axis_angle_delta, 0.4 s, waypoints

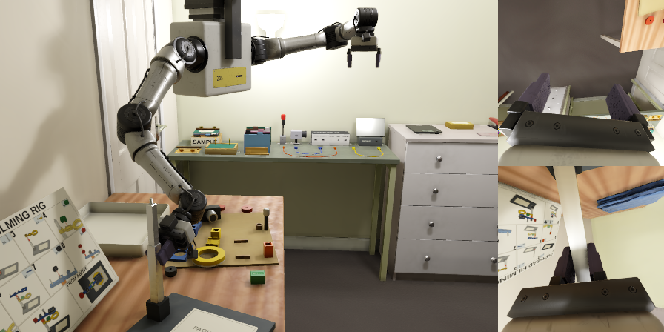R 441 -734 182, 16 -90 -41, 98 17 0, 23. L 522 280 592, 4 -7 -100, -97 -25 -2, 94. Base. Camera 1199 -1383 691, -57 77 -28, 81 59 0

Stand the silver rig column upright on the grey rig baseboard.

right position: 0.0 0.0 -2.9; rotation: -0.97 -0.08 0.22 0.1; gripper: 1.5
left position: 0.0 0.0 0.0
base: 0.0 0.0 0.0
